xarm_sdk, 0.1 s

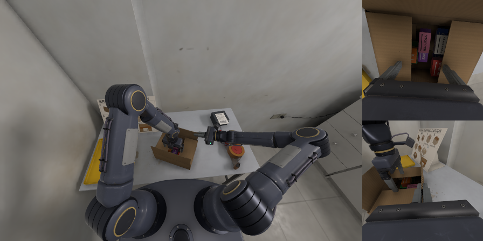R 464 -120 175, 34 88 -34, 93 -36 0, 3. L 401 33 112, 0 0 -100, -36 -93 0, 110. Base. Camera 48 -4 868, 61 -2 -79, -4 -100 0
right.set_servo_cartesian([464.0, -119.8, 175.0, -179.5, -69.9, 68.2])
right.set_gripper_position(24)
left.set_servo_cartesian([401.0, 33.5, 112.1, -179.7, -0.1, -21.4])
left.set_gripper_position(848)
base.move(0.0, 0.0, 0.0)

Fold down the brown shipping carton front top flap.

right.set_servo_cartesian([464.4, -119.0, 174.6, -180.3, -69.8, 68.9])
right.set_gripper_position(0)
left.set_servo_cartesian([400.4, 32.9, 110.7, -180.0, -0.1, -21.5])
left.set_gripper_position(847)
